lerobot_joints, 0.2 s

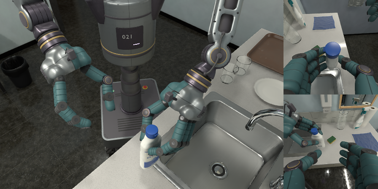R joints 20 31 8 120 119 17 -79, 783 -177 1212, 65 42 -64, 54 -84 0, 72, tips 0 -52 232, 37 49 235, 0 49 235, -37 49 235. L joints 6 53 2 93 -119 -23 148, 862 4 1109, 39 -60 -69, -84 -54 -1, 40, tips 0 39 232, 37 -26 233, 0 -29 234, -37 -26 234. Torso joints 313. Camera 1245 -93 1782, -67 10 -74, 15 99 0
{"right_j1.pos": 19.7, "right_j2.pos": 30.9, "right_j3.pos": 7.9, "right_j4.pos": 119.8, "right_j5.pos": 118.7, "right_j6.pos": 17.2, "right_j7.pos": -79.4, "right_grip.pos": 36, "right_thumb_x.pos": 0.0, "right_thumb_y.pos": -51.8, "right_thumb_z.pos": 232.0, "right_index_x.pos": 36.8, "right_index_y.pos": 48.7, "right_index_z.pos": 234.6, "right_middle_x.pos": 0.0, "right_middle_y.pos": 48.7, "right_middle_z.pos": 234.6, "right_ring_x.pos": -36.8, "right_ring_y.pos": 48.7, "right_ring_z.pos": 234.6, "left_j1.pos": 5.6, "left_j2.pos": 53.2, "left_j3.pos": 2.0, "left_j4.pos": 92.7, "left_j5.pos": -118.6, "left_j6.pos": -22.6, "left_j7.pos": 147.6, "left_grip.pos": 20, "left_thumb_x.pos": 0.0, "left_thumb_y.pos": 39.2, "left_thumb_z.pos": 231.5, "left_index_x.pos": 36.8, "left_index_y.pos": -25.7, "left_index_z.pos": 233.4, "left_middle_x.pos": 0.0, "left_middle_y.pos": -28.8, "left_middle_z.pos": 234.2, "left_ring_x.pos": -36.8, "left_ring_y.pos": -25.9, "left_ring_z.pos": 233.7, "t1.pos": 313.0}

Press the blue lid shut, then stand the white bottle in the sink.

{"right_j1.pos": 19.6, "right_j2.pos": 31.0, "right_j3.pos": 7.9, "right_j4.pos": 119.8, "right_j5.pos": 118.8, "right_j6.pos": 17.2, "right_j7.pos": -79.5, "right_grip.pos": 36, "right_thumb_x.pos": 0.0, "right_thumb_y.pos": -52.2, "right_thumb_z.pos": 231.8, "right_index_x.pos": 36.9, "right_index_y.pos": 48.5, "right_index_z.pos": 235.0, "right_middle_x.pos": 0.0, "right_middle_y.pos": 48.5, "right_middle_z.pos": 235.0, "right_ring_x.pos": -36.9, "right_ring_y.pos": 48.5, "right_ring_z.pos": 235.0, "left_j1.pos": 11.9, "left_j2.pos": 51.3, "left_j3.pos": 8.4, "left_j4.pos": 97.4, "left_j5.pos": -109.5, "left_j6.pos": -14.5, "left_j7.pos": 140.1, "left_grip.pos": 12, "left_thumb_x.pos": 0.0, "left_thumb_y.pos": 22.5, "left_thumb_z.pos": 226.9, "left_index_x.pos": 36.9, "left_index_y.pos": -17.1, "left_index_z.pos": 230.5, "left_middle_x.pos": 0.0, "left_middle_y.pos": -19.1, "left_middle_z.pos": 230.9, "left_ring_x.pos": -36.9, "left_ring_y.pos": -17.1, "left_ring_z.pos": 230.9, "t1.pos": 313.0}
